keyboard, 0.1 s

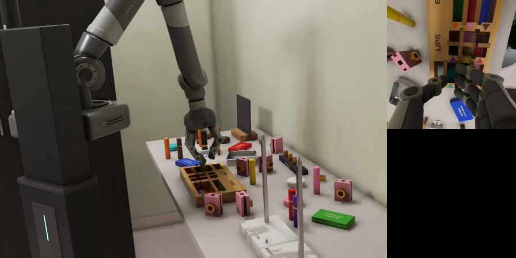R 4 506 1624, 9 100 1, -98 9 -20, 14, tips 0 -20 176, 30 18 178, 0 18 178, -30 18 178. Base. Camera 593, -2 24 97, 100 8 0

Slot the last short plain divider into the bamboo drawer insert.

> f2
